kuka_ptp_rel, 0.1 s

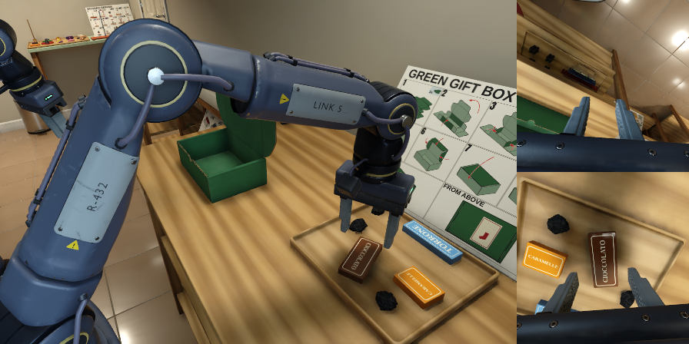R joints 0 32 -44 71 6 72 -35, 476 -481 77, 0 0 -100, 6 100 0, 66. L joints -47 -8 -21 113 -29 71 32, 356 189 183, 26 0 -97, 1 100 0, 34. Torso joints 379. Base. Camera 11 -584 478, 70 49 -52, 54 -84 -6

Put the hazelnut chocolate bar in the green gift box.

R: PTP_REL {A1 0.88, A2 1.05, A3 0.49, A4 2.62, A5 0.59, A6 -3.59, A7 -0.06}
L: PTP_REL {A1 0.00, A2 0.06, A3 -0.01, A4 -0.05, A5 0.02, A6 0.01, A7 -0.01}
